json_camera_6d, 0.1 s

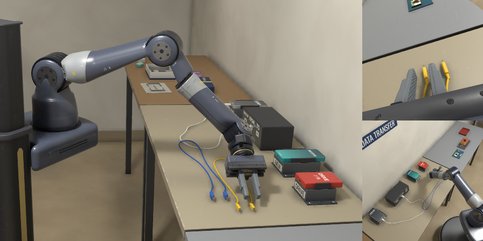R 197 205 1512, 11 75 -65, -99 0 -17, 24. Base. Camera 696, 5 -95 -31
{"arm": {"position": [0.197, 0.205, 1.512], "rotation": [0.126, -0.661, -0.740, -0.986, 0.001, -0.168], "gripper": 0.024}, "base": [0.000, 0.000, 0.000]}

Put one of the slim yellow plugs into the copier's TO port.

{"arm": {"position": [0.197, 0.223, 1.513], "rotation": [0.126, -0.661, -0.740, -0.986, 0.000, -0.168], "gripper": 0.024}, "base": [0.000, 0.000, 0.000]}
